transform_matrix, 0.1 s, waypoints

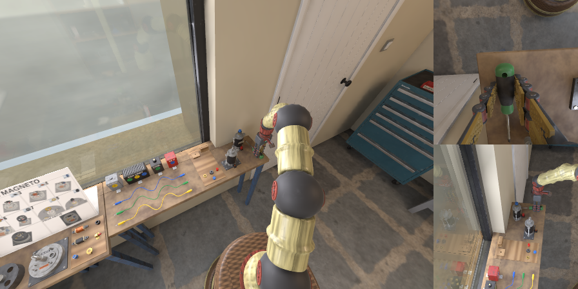R 670 -276 31, 1 1 -100, -23 97 1, 31. Camera 56 169 952, 63 -16 -76, -24 -97 0
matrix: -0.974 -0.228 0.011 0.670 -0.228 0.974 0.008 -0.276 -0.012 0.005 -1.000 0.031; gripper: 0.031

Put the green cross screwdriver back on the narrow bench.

matrix: -0.973 -0.231 0.010 0.669 -0.231 0.973 0.007 -0.276 -0.012 0.004 -1.000 0.027; gripper: 0.018
